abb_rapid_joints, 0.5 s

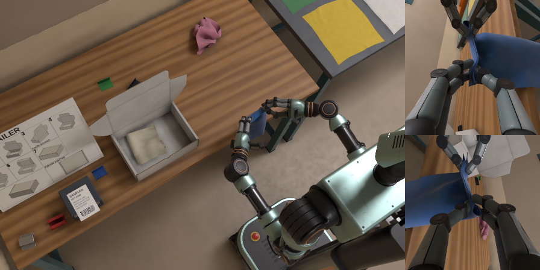R joints -12 -6 109 60 -56 -54, 499 -39 940, 63 74 -26, 38 0 92, 0, tips 0 -6 147, 12 6 147, -12 6 148. L joints -14 -5 109 61 -53 -54, 494 51 931, 65 -71 -27, -38 0 -92, 0, tips 0 6 147, 12 -6 148, -12 -5 148. Torso joints 761. Base. Camera 63 644 2476, 28 -25 -93, -54 -84 6
T_ROB_R: MoveAbsJ [-11.6,-6.2,108.7,60.5,-55.7,-53.7], vmax, fine, tool0;
T_ROB_R: g_MoveTo 0.0;
T_ROB_R: Set_thumb [0.0,-6.2,146.5];
T_ROB_R: Set_index [11.5,6.0,146.9];
T_ROB_R: Set_middle [-11.5,5.7,147.8];
T_ROB_L: MoveAbsJ [-13.6,-4.8,109.2,61.3,-53.1,-53.9], vmax, fine, tool0;
T_ROB_L: g_MoveTo 0.0;
T_ROB_L: Set_thumb [0.0,6.2,146.7];
T_ROB_L: Set_index [11.5,-5.7,147.7];
T_ROB_L: Set_middle [-11.5,-5.1,148.1];
Set_torso [761.3];
Set_base [0.0,0.0,0.0];

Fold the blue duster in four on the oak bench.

T_ROB_R: MoveAbsJ [-1.3,-6.7,97.9,54.1,-54.3,-47.3], vmax, fine, tool0;
T_ROB_R: Set_thumb [0.0,18.5,132.1];
T_ROB_R: Set_index [11.5,-11.4,137.6];
T_ROB_R: Set_middle [-11.5,-14.3,137.0];
T_ROB_L: MoveAbsJ [-3.0,-4.9,98.5,55.8,-52.4,-47.3], vmax, fine, tool0;
T_ROB_L: Set_thumb [0.0,-18.9,132.1];
T_ROB_L: Set_index [11.5,13.1,137.9];
T_ROB_L: Set_middle [-11.5,14.6,138.1];
Set_base [0.0,0.2,0.0];
